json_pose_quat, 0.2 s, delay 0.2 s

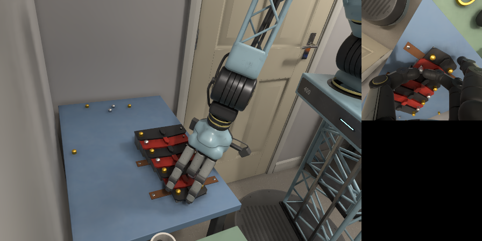R 566 138 45, 12 -10 -99, 61 79 0, 6, tips 0 -17 158, 30 94 176, 0 12 160, -30 100 175. Camera 743 665 555, -17 -83 -54, -99 13 11
{"arm": {"position": [0.566, 0.138, 0.045], "rotation": [0.075, 0.321, 0.944, -0.027], "gripper": 0.006, "thumb": [0.000, -0.017, 0.158], "index": [0.030, 0.094, 0.176], "middle": [0.000, 0.012, 0.160], "ring": [-0.030, 0.100, 0.175]}}

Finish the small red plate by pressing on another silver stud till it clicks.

{"arm": {"position": [0.566, 0.139, 0.033], "rotation": [0.076, 0.320, 0.944, -0.027], "gripper": 0.000, "thumb": [0.000, -0.009, 0.153], "middle": [0.000, 0.001, 0.154], "ring": [-0.030, 0.101, 0.174]}}
